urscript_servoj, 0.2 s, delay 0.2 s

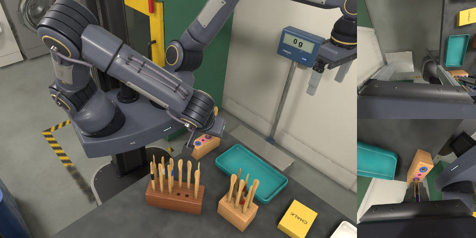R joints -24 42 10 97 13 54 81, 361 104 79, -33 46 -82, -81 -58 0, 13. L joints 6 23 -7 62 -17 90 -13, 499 391 233, 0 0 -100, 0 -100 0, 110. Torso joints 418. Camera 834 -291 666, -64 39 -66, 52 85 0
servoj([-0.4142, 0.7337, 0.1735, 1.6850, 0.2356, 0.9468, 1.4069]) # right
rq_move(226) # right
servoj([0.0995, 0.4063, -0.1237, 1.0864, -0.2931, 1.5752, -0.2239]) # left
rq_move(0) # left
set_torso([0.418])

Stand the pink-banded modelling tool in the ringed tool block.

servoj([-0.4733, 0.6413, 0.1079, 1.6313, 0.1026, 1.0724, 1.4543]) # right
rq_move(219) # right
